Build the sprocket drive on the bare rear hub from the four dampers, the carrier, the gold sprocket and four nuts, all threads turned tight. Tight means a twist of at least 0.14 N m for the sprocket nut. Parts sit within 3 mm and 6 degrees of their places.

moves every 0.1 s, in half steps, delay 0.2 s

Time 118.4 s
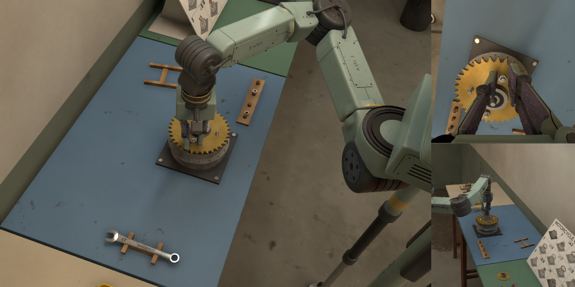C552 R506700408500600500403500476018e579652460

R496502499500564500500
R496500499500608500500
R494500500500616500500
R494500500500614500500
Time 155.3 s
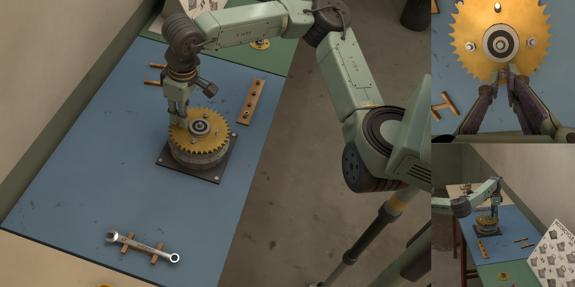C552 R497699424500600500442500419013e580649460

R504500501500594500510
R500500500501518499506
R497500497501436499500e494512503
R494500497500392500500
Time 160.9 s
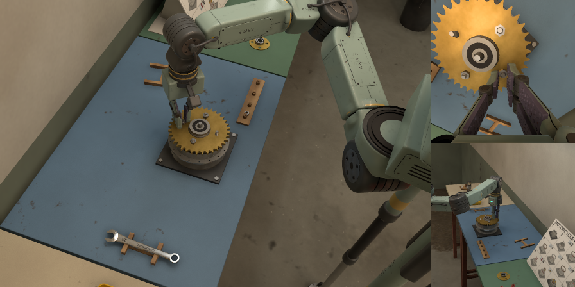C552 R498700424500600500408500462017e581645459

R497500494500384500500
R497500494500388500500
R497500497501404499491
R500500500501484499500
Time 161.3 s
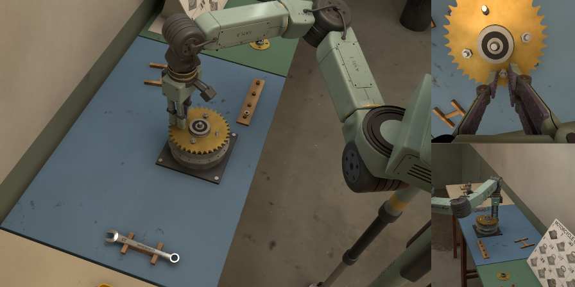C552 R497700424500600500463500407018e579652460

R501500501500564500500e507476496
R503500503500606500500
R503500506500618500500
R504500504500612500500
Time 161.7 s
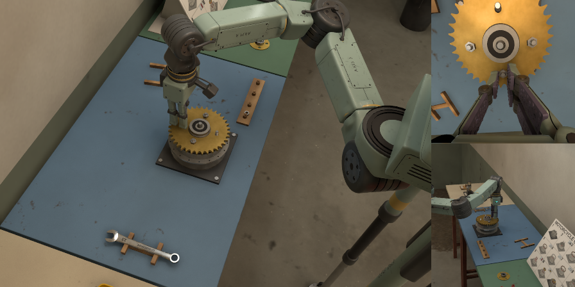C552 R497700424500600501442501419013e580649460

R503500503501596501505
R500500500501518501500
R499500499500438500500
R497500497499392499500
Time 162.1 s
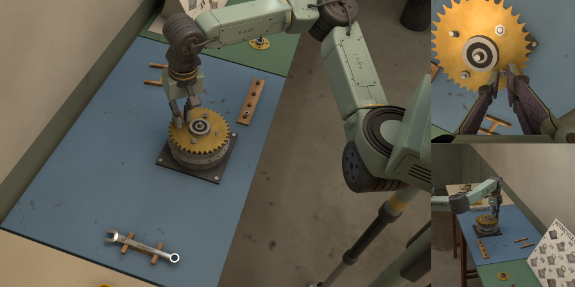C552 R498700424500600501408500461018e581645459

R496500496499382499500
R496500496500386500500
R499500496500406500491
R500500500501484499500
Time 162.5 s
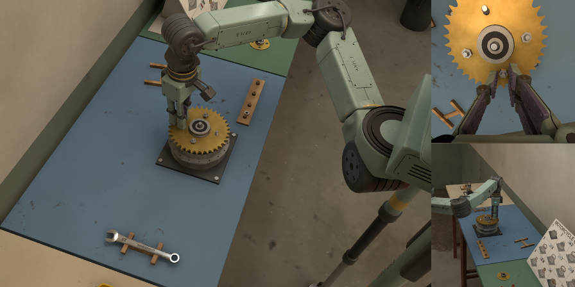C552 R497700424500600500463500407018e579652460

R500500503501564501500
R501500504501608501500
R504500504500614500500e511462491
R504500504500612500496
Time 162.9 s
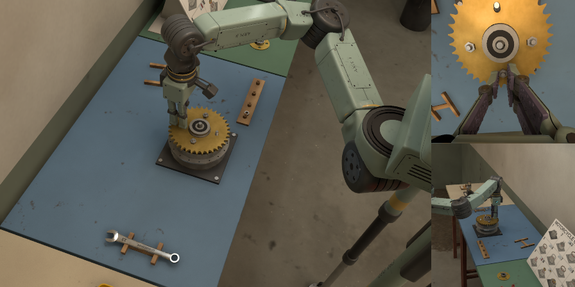C552 R497700424500600501441500419013e579650460

R504500501500594500510
R500500500500518500506
R497500500500436500500
R496500499500392500500
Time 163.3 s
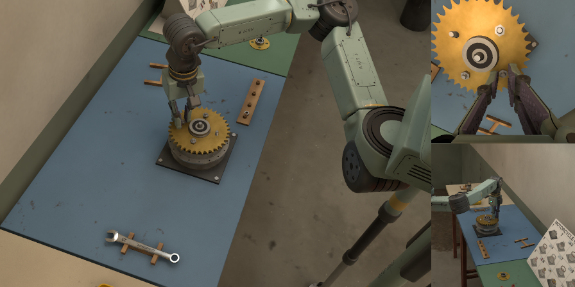C552 R498700424500600500408500461019e581645459

R496500496500386500500
R497500494500388500500
R499500496500406500490
R500500500501480499500
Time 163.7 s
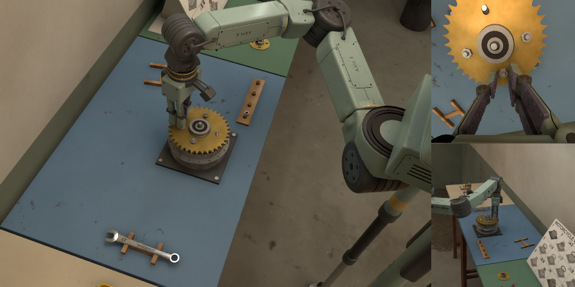C552 R497700424500600500462500408019e579652460

R500500503501564499500
R501500504501608501500
R504500504501616501500
R504500504500612500500e514462491
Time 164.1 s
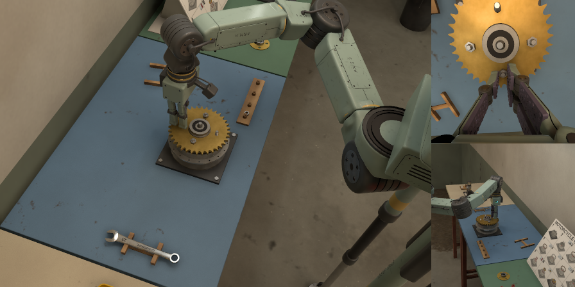C552 R497700424500600501441501419013e579650460

R504500501500594500510
R500500500500518500506
R499500499500436500500
R496500499500392500500
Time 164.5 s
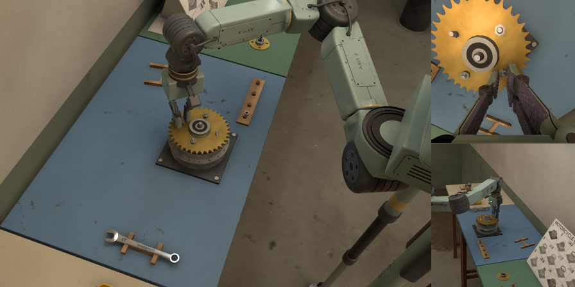C552 R498700424500600500408500462017e581645459

R496500496500384500500
R497500494500386500500
R499500496500406500490
R500500500501482499500
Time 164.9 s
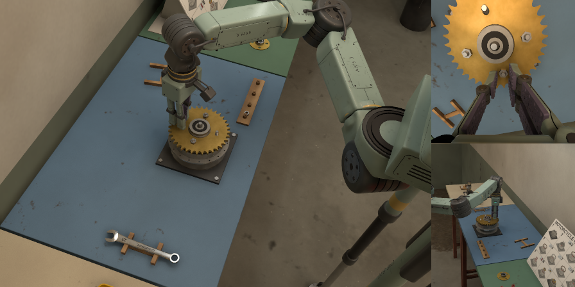C552 R497700424500600500462500407019e579652460

R500500503501564499500
R501500504500608500500
R503500506501618501500
R504500504501610501500
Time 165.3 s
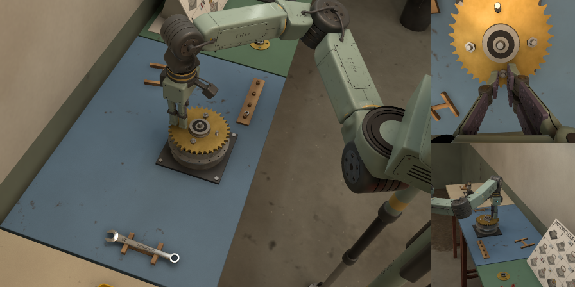C552 R498700424500600500441501419013e579650460

R503500503500592500510
R500500500500518500506
R497500500500436500500
R496500496500392500500e492524506
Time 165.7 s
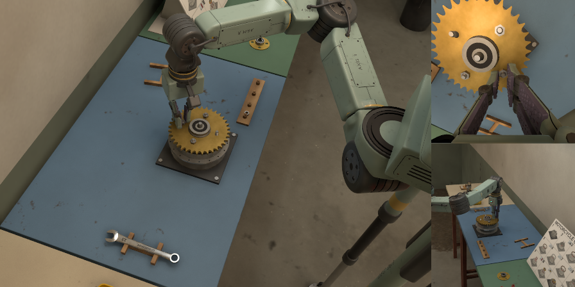C552 R498700424500600500408500462018e581646459

R496500496500386500500
R499500496500396500500
R499500496500414500500
R499500499500450500500
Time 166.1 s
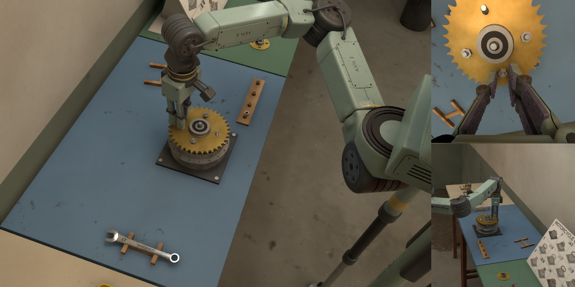C552 R497700424500600500460500408019e579652460

hold
R500500500
hold
R500500500500506500490
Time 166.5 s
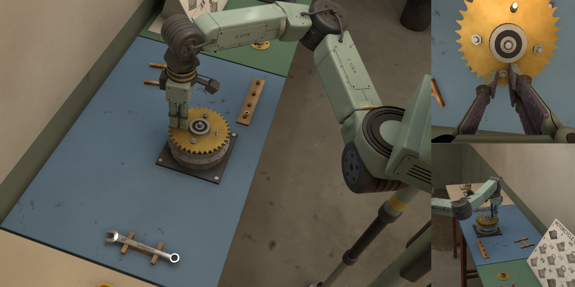C552 R497700423500600500482500402019e578653460

R501500501500536500500
R503500503500572500500
R503500503500600500500
R501500504500612500500
R503500503500614500500
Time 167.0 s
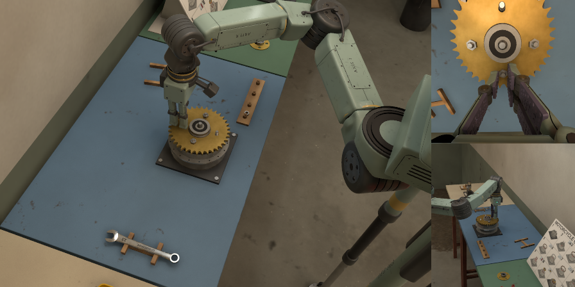C552 R497700424500600500450500413013e580650460

R503500503500594500505
R500500500500518500500
R497500500500436500500
R497500497500392500500
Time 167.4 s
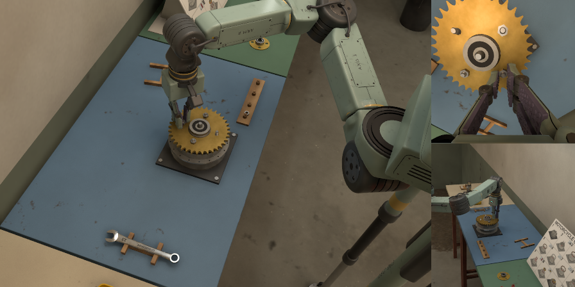C552 R498700424500600500406500466014e581646459

R496500496501384499500
R497500494501386499500
R499500496500404500491
R500502500500482500500
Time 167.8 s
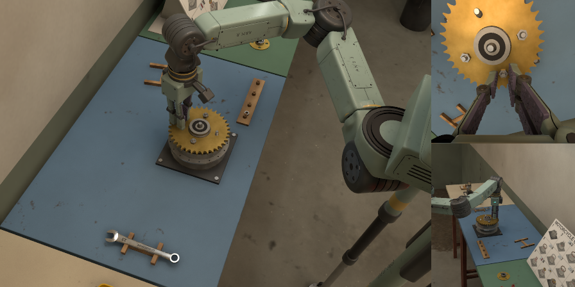C552 R497700424500600501453501412018e578652460

R500500503500564500500e507474496
R501500504500608500500
R504500504501618501500
R504500504501614501496
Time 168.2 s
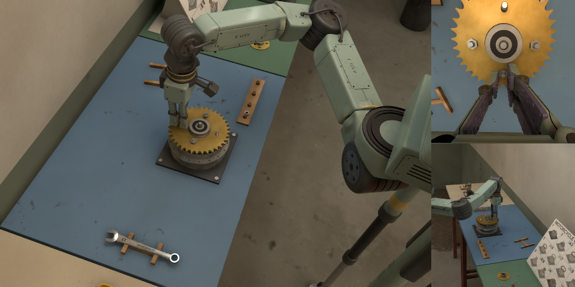C552 R497700424500600500451500413013e579650460

R503500503500594500510
R500500500500518500506
R499500499500436500500
R497500497500390500500
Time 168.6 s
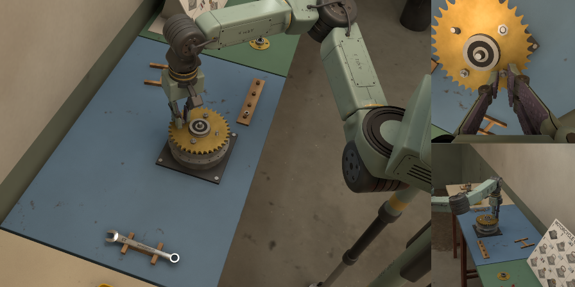C552 R498700424500600500406500466019e581645459

R496500496500382500500
R496500496501388499500
R499500496501406499490
R500500500500484500500
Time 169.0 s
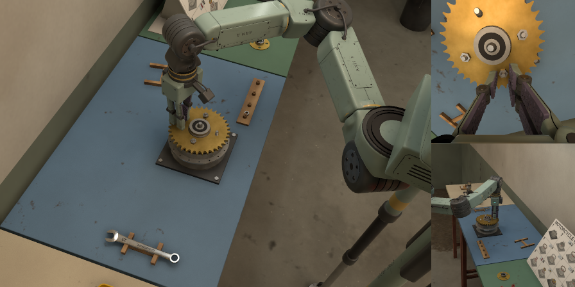C552 R497700424500600500454500411019e579652460

R501500501500564500500
R501500504500608500500
R503500506500614500500
R504500504500612500500
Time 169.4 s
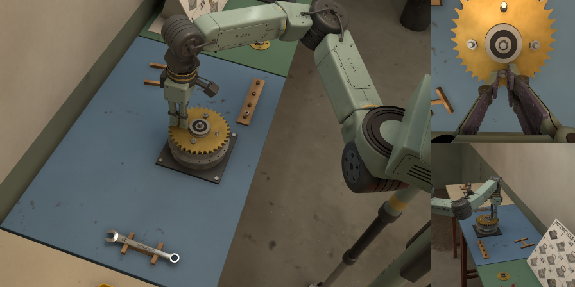C552 R497700424500600500450501413013e579651460

R503500503501596501510
R500500500501520501506
R499500499500436500500
R497500497499392499500
